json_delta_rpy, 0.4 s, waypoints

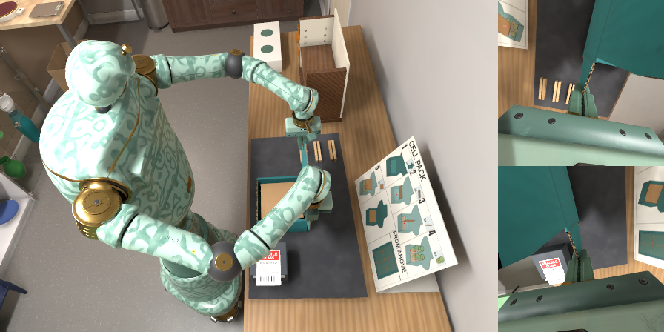R 535 -135 216, -1 5 -100, 100 0 -1, 2. L 532 137 216, -1 -7 -100, -100 -1 1, 2. Base. Camera 471 -601 1158, -11 57 -81, 99 2 -12

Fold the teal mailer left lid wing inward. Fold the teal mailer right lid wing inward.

{"right": {"position": {"x": -11.6, "y": 2.0, "z": 0.5}, "rotation": {"roll": 0.0, "pitch": -0.3, "yaw": -11.9}, "grip": 0.00}, "left": {"position": {"x": -11.6, "y": -1.7, "z": 0.5}, "rotation": {"roll": 0.0, "pitch": -0.3, "yaw": 12.0}, "grip": 0.00}, "base": {"forward": 0.1, "left": 0.0, "turn_left": 0.0}}
